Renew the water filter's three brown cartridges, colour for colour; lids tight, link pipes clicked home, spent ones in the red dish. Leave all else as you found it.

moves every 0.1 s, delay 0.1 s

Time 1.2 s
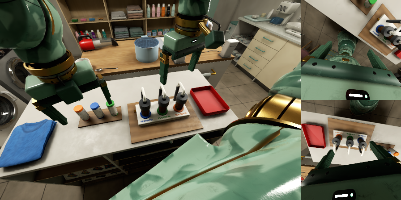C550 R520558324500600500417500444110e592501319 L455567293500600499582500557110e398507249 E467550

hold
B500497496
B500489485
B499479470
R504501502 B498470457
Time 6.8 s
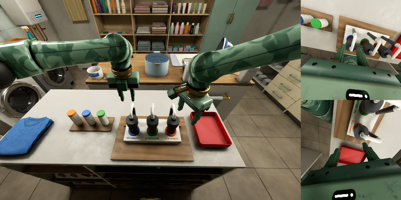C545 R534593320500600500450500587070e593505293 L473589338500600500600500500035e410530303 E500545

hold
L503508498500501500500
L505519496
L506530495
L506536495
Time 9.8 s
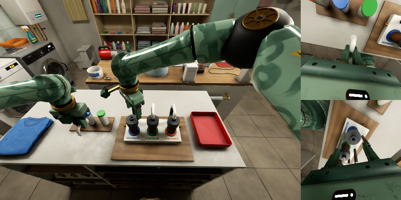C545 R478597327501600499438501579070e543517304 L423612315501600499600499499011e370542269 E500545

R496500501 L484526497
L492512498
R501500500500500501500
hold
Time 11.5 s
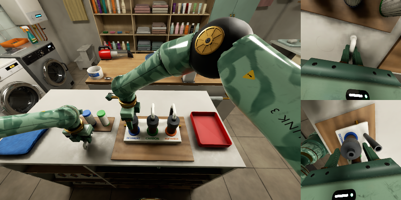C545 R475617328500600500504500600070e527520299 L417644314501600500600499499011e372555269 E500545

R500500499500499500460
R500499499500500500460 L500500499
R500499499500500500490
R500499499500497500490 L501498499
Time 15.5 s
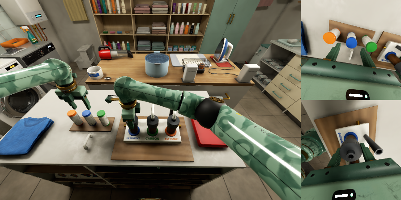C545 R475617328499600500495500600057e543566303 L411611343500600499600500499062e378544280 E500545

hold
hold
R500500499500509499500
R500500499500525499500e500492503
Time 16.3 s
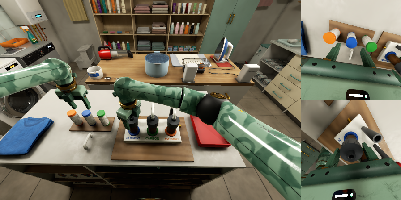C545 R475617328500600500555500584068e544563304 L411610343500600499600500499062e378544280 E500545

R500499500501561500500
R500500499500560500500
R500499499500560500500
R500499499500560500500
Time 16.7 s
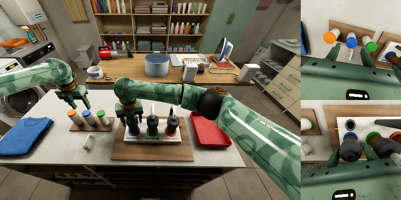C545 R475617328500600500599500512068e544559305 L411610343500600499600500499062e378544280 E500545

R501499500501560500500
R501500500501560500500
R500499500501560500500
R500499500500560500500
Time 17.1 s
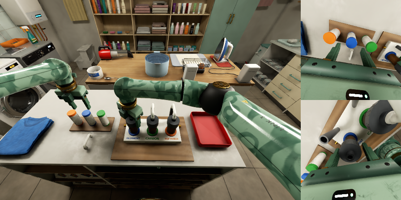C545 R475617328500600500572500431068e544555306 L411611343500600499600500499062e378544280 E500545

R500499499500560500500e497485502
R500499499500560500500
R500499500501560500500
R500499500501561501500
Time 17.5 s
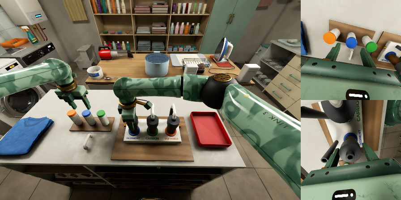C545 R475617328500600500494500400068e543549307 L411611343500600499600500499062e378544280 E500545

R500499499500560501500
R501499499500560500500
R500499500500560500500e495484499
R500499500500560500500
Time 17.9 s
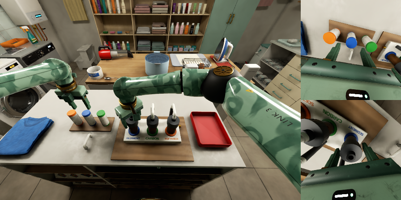C545 R475617328500600500419500441068e542544307 L411610343500600499600500499062e378544280 E500545

R500499500500560500500
R500499499500560500500
R500499499501559501500e492482498
R500499499501560501500
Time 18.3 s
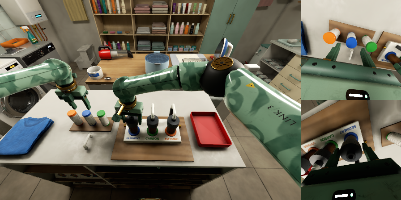C545 R475617328500600500403500524068e540538307 L411611343500600499600500499062e378544280 E500545

R500499500500560500500
R500499500500560500500
R500499500500556500500
R500499498500548500500e484479492
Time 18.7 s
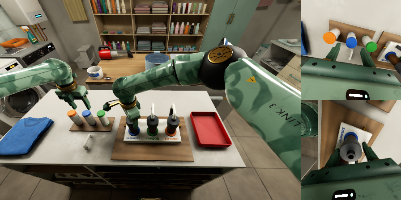C545 R475617328500600500456500590068e536531305 L411611343500600499600500499062e378544280 E500545

R500499499500533500500e479475487
R500499500501516500500
R500499500500504500460
R501499500500500500460
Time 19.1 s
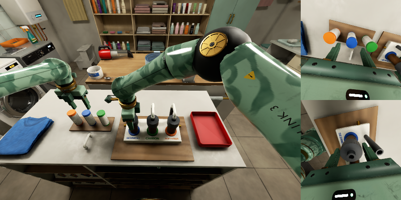C545 R475617328500600500495500600064e530522301 L411610343500600500600500499062e378544280 E500545

R501499500500499501460
R501499500500499500490
R501499499500491500490
R501500499500477500490e514513508 Le500500499
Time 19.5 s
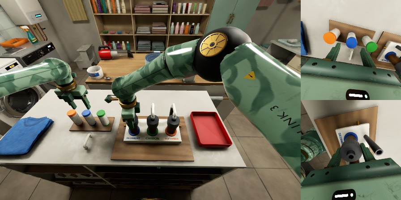C545 R475617328500600500493500600057e530522301 L411610343500600499600500499062e378544280 E500545

R501500499500462500500
R501500499500450500500
R501500500500443500500
R501500500499441500500
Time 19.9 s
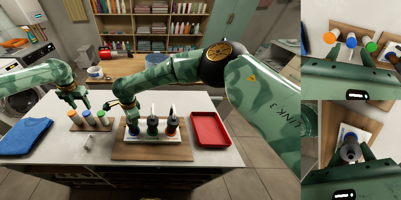C545 R475617328500600500439500579057e535529304 L411611344500600499600500499062e378545280 E500545

R501500500499442500500
R501500500499442500500
R501500500499442500500
R501500500499442499500
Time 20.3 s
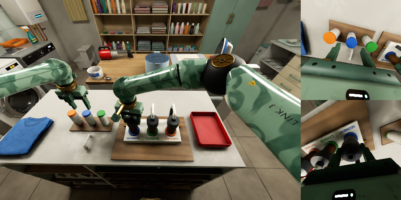C545 R475617328499600500400499507057e539536307 L411611344500600500600500499062e378545280 E500545

R501500500500442499500
R501501499500442499500
R501501499500443499500
R501501499500442499500
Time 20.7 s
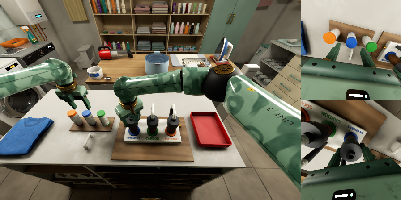C545 R475617328499600500428499430057e542542307 L411611344500600499600500499062e378545280 E500545

R501501499500442499500
R501501499500442499500
R501501499500442499500e500510499
R501501499500441499500
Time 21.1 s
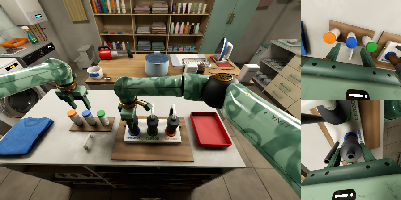C545 R475617328499600500504500400057e544549307 L411611344500600499600500499062e378545280 E500545

R501501499500442499500
R501501498500442499500
R501501498500442499500
R501501498500443499500
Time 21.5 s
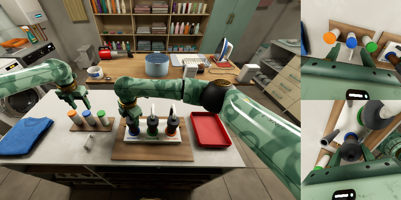C545 R475617328499600500578501437057e544553307 L411611344500600499600500499062e378545280 E500545

R501501498500442499500
R501501498499441499500
R501501498499442499500
R501501498499443499500
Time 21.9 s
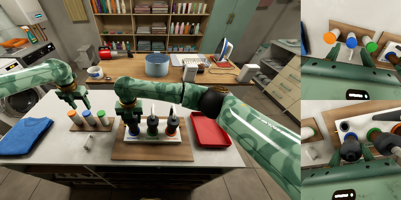C545 R475616328499600500599501516057e545558306 L411611344500600499600500499062e378545280 E500545

R501501498499443499500
R501501498500442499500
R501502498500441499500
R502502498500442499500
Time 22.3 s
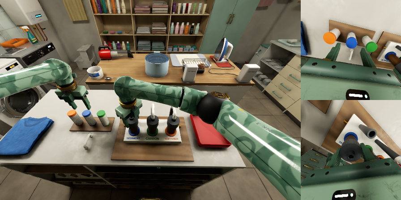C545 R475616328499600500554500584057e544562304 L411611344500600499600500499062e378545280 E500545

R502502498500446499500
R502502498500454499500
R502502498500468499500
R502502498500484499500
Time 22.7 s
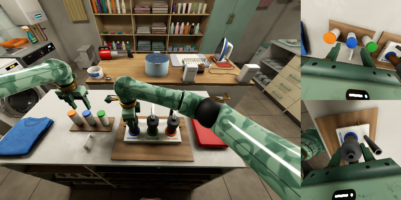C545 R475616328499600500485500599057e544566303 L411611344500600499600500499062e378545280 E500545

hold
hold
R502502498500501499511
hold
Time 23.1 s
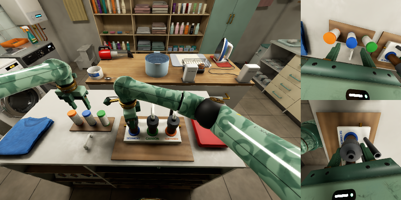C545 R475616328499600500477500597057e544566303 L411611344500600499600500499062e378545280 E500545

hold
R500499499500500500500
R499499500500503500500
R500499500500516500500
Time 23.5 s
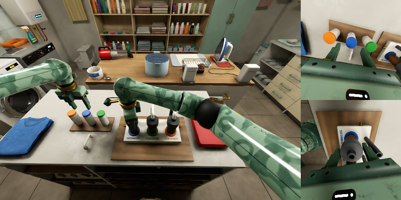C545 R475617328500600500478500597068e544567303 L411611344500600499600500499062e378545280 E500545

R500500499500532500500
R500500499500547500500
R500499500501556500500
R500499500501560500500
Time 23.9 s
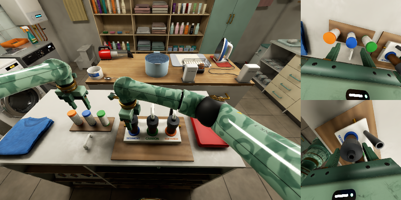C545 R475617328500600500529500596068e544565304 L411611344500600499600500499062e378545280 E500545

R500499500501560500500
R500500499500560500500e501487504
R500499499500560500500
R501499500500560500500
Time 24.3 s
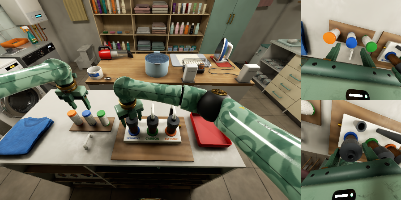C545 R475617328500600500592500539068e544560305 L411611344500600499600500499062e378545280 E500545

R500499500501560500500
R500499500501560500500
R500499499500560500500
R500499499500560500500
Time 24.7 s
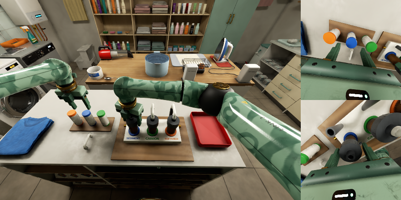C545 R475617328500600500589500454068e544555306 L411611344500600499600500499062e378545280 E500545

R500499500501560500500
R500499500501560500500
R500499500500560500500e499485501
R500500499500560501500
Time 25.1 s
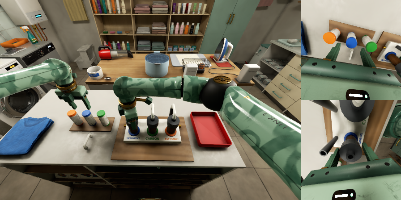C545 R475617328500600500522500403068e544551307 L411611343500600499600500499062e378545280 E500545

R501499500500560500500
R501499499500560500500
R500499500500561500500
R500499499500560500500e496482499
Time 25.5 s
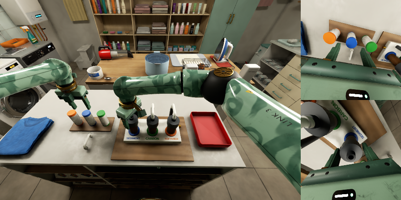C545 R475617328500600500439500420068e543545307 L411611343500600499600500499062e378545280 E500545

R500499500501560500500
R500499500501560500500
R500499499500559501500
R500499499500560501500
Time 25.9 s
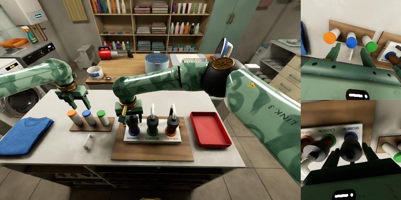C545 R475617328500600500400500496068e540538307 L411611344500600499600500499062e378545280 E500545

R500499500500560500500
R500499500500560500500
R500499499500559500500e491483495
R500499499500552500500
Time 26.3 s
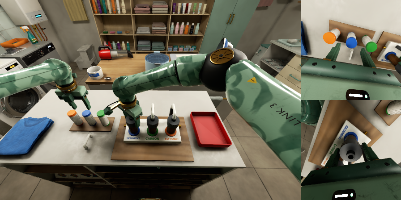C545 R475617328500600500432500574068e537532306 L411611344500600499600500499062e378545280 E500545

R500499500501542500500
R500499500501524500500
R501499500500509500460
R501500499500501500460
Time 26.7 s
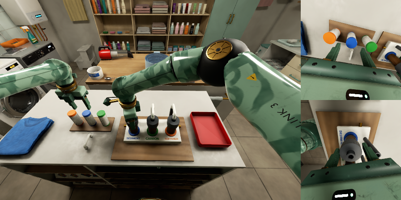C545 R475617328500600500476500597066e534528304 L411611344500600499600500499062e378545280 E500545

R501500500500500500460
R500500500500500500490
R500500500500497500490
R500500500500483500490
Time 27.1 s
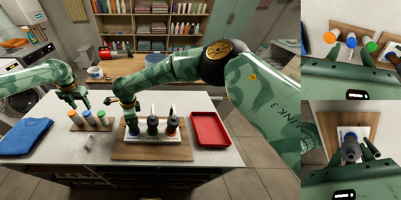C545 R475617328500600500477500597057e534527304 L411611344500600500600500499062e378545280 E500545

R501500499500467500500
R501500499499452500500
R501500499499443500500e507512504
R501500499499440500500
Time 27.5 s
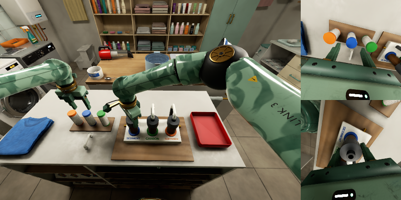C545 R475617328500600500430500572057e537531305 L411611344500600499600500499062e378545280 E500545

R501500499499440500500
R501500499499439499500
R501500499499439499500
R501500499499439499500
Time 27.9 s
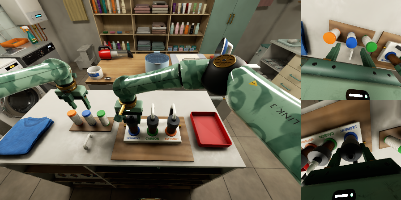C545 R475616328499600500400499492057e540536307 L411611343500600499600500499062e378545280 E500545

R501500499500440499500
R501500499500440499500
R501500499500439499500
R501500499500439499500
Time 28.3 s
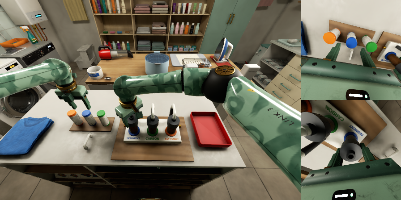C545 R475616328499600500442499418057e543543307 L411611343500600499600500499062e378545280 E500545

R501500499500439499500
R501500499500438499500e500511499
R501501499500439499500
R501501499500439499500
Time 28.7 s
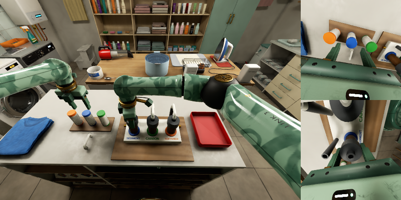C545 R475616328499600500527500404057e544549307 L411611343500600499600500499062e378545280 E500545

R501501499500439499500
R501501499500439500500
R501501498499440500500
R501501498499439499500
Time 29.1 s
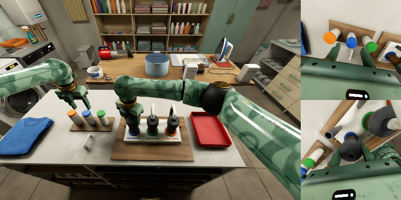C545 R475616328499600500592501460057e545555306 L411611343500600499600500499062e378545280 E500545

R501501498499438499500
R501501498499439499500
R501501498499440499500
R501501498499439499500
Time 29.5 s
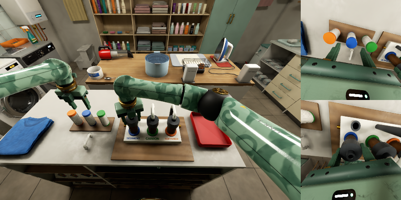C545 R475615328499600500589501545057e545560305 L411611343500600499600500499062e378545280 E500545

R501501498500439499500
R501501498500439499500
R501501498499440499500
R501501498499447499500
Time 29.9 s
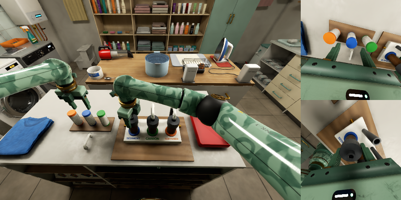C545 R475615328499600500521500598057e544564304 L411611343500600499600500499062e378545280 E500545

R501501498500457500500
R501501498500474500500
hold
R501498498
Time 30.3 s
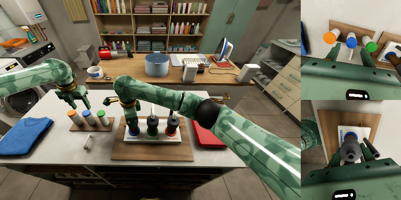C545 R475615328499600501470499595057e544567303 L411611343500600499600500499062e378545280 E500545

R501496498
hold
L501499499
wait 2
R500489499
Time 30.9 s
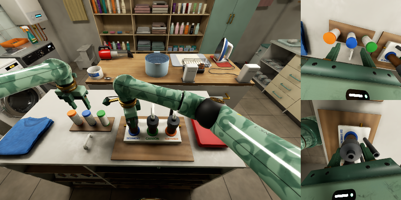C545 R475614328499600501470499595057e544566303 L411611343500600499600500499062e378545280 E500545

R500480497
R500480488500502500500
R500487475499503500500
R499495458499504500500
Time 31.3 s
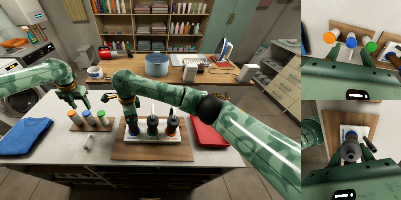C545 R475609326500600501471499596057e544563304 L411611344500600499600500499062e378545280 E500545

R499504445499505500500
R499517448500506500500
R499530460499505499500
R500547476
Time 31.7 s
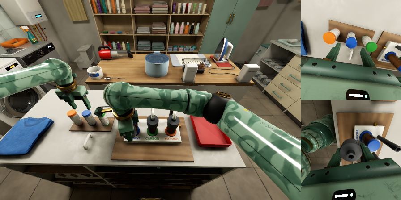C545 R475610307499600501477499597057e548564305 L411611344500600499600500499062e378545280 E500545

R501558490
R501559497
R501552498
R500537499
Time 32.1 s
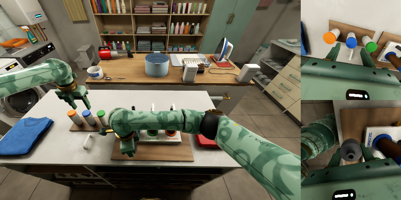C545 R475632301501600499480501598057e547578298 L411611343500600499600500499062e378545280 E500545

R500522500
R500510500
R501503499501500501510
R501502499500500500509
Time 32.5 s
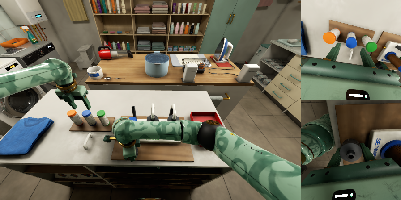C545 R475643301500600500480500598057e547584295 L411611344500600500600500499062e378545280 E500545

hold
hold
R500498500
R500491500
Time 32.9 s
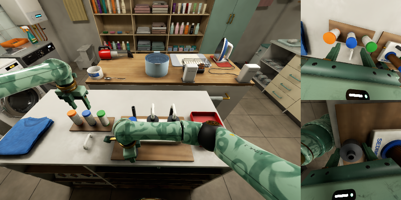C545 R475644301500600500480500598066e548585294 L411611343500600499600500499062e378545280 E500545

R500483500
R499469500
R499455500
R499446500
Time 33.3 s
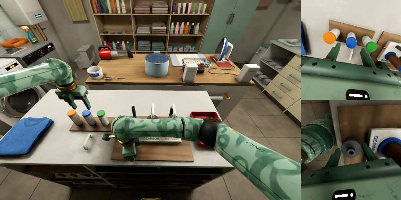C545 R475637301500600500480500598066e548581297 L411611343500600499600500499062e378545280 E500545

R500443502
R500447506
R500454512500500500497
R500467525
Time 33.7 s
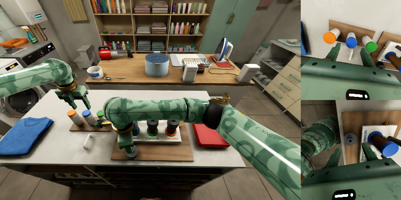C545 R475614302500600500480500598066e548566304 L411611344500600499600500499062e378545280 E500545

R500479537
R501489546
R501495547500500500497
R501499537
